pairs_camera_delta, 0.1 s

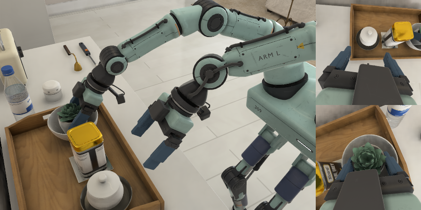R -258 38 872, -60 72 33, -32 -60 74, 82. L -30 93 648, -61 72 33, -31 -60 74, 94. Camera 655, 0 -78 -63

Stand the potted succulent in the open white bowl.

R: position x=+0 y=+4 z=+4 rotation rx=+0.1 ry=-0.2 rz=+0.2 grip=-10 | L: position x=+0 y=+0 z=+0 rotation rx=-0.1 ry=+0.0 rz=+0.0
